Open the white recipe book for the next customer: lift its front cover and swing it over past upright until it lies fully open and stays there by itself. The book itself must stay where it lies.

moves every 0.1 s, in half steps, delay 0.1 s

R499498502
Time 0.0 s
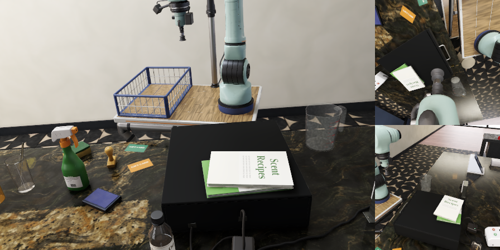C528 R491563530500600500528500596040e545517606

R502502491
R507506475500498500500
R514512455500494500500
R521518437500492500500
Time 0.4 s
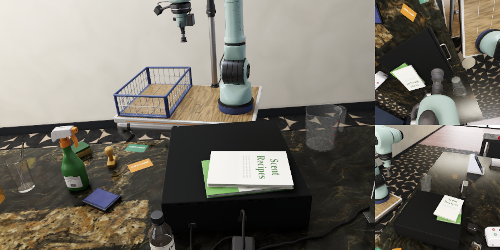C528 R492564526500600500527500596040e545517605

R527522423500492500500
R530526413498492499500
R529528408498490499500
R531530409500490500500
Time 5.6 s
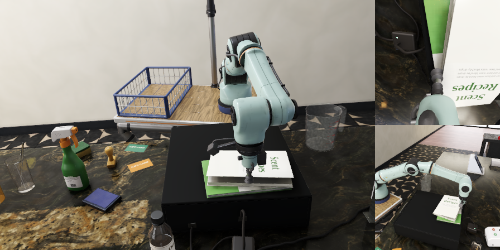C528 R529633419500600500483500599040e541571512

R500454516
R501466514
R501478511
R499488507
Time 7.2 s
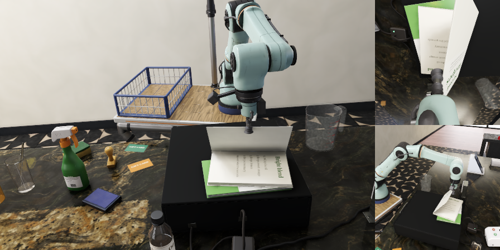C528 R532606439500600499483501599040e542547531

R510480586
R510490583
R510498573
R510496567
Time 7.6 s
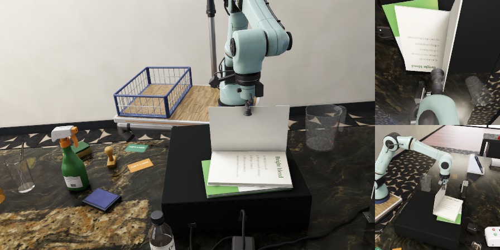C528 R535603457500600499483501599040e544534547

R508490566
R506476559
R504456545
R503438531
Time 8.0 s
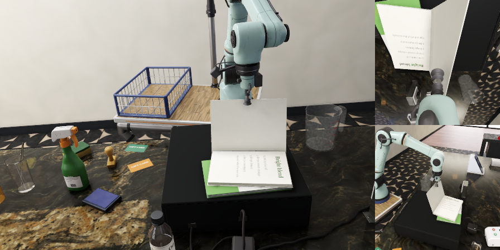C528 R537600469500600499483500599040e545527559

R501426521
R500428513
R499442507
R499462504
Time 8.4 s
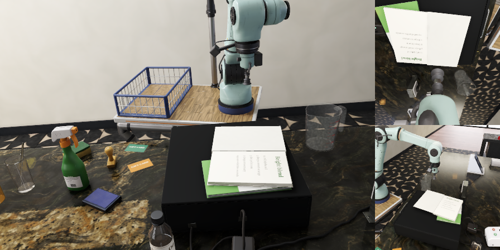C528 R537587473500600500483500599040e545524566

R499484502
hold
hold
hold
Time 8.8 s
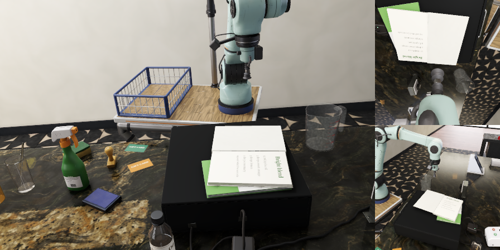C528 R537582473500600500483500599040e545524567

hold
hold
hold
hold
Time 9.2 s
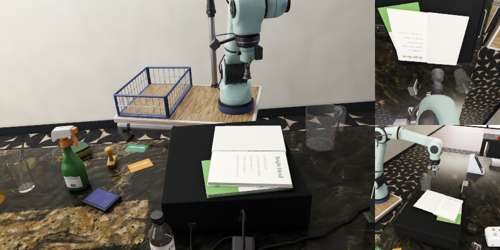C528 R537582473500600500483500599040e545524566

hold
hold
hold
hold
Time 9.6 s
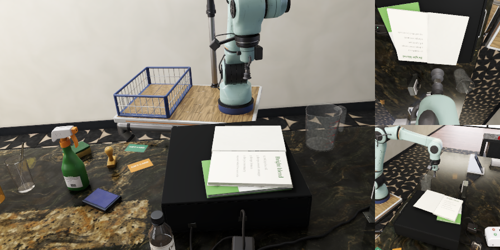C528 R537582473500600500483500599040e545524566

hold
hold
hold
hold
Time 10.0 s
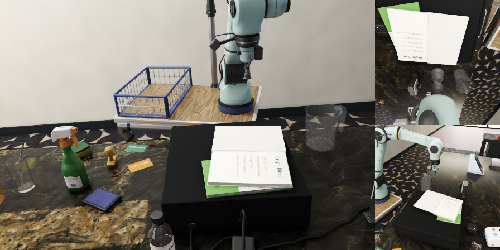C528 R537582473500600500483500599040e545524566

done
